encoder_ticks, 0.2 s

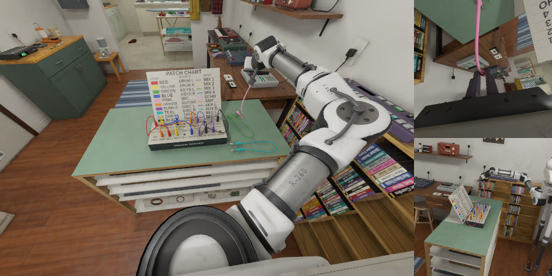R joints 67 110 -93 75 86 -50 -147, 925 -328 1053, 71 -21 -67, 29 96 0, 13. Torso joints 568. Base. Camera 248 -10 1358, 66 -8 -75, -12 -99 0
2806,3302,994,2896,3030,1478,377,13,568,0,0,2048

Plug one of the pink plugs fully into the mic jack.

2752,3316,1100,2814,3010,1281,388,0,568,0,0,2048
